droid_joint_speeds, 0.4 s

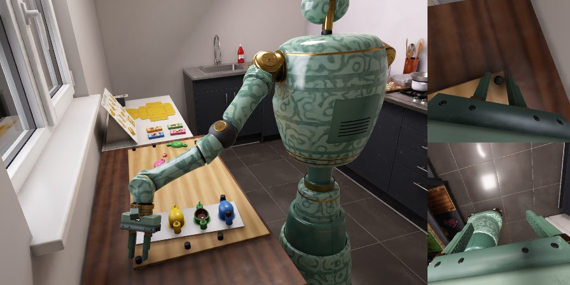R joints 22 10 -3 99 117 165 110, 434 -279 104, 0 0 -100, 0 -100 0, 110. L joints -45 39 70 38 52 -68 -90, -251 779 37, -44 25 -86, 49 87 0, 33. Torso joints 450. Base. Camera -986 705 695, 89 -22 -40, -27 -96 -6

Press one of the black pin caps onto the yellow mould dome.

[0.00, 0.00, 0.00, 0.00, 0.00, 0.00, 0.00, 0.00, 0.02, 0.02, -0.02, -0.06, -0.01, 0.04, -0.03, 0.93, 0.000, 0.000, 0.000, 0.000]
